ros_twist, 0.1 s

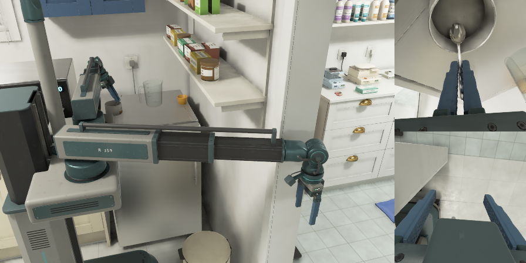R 748 -424 925, 0 0 -100, 0 -100 0, 80. L 177 712 946, 40 -12 -91, 56 81 14, 6. Camera 188 -1194 1706, 21 86 -47, 97 -25 -1

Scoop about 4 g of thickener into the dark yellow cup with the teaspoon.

right_twist: {linear: {x: 0.000, y: 0.000, z: 0.000}, angular: {x: 0.00, y: 0.00, z: 0.00}}
right_gripper: {position: 0.080}
left_twist: {linear: {x: 0.002, y: 0.004, z: -0.007}, angular: {x: -0.17, y: 0.17, z: -0.41}}
left_gripper: {position: 0.004}
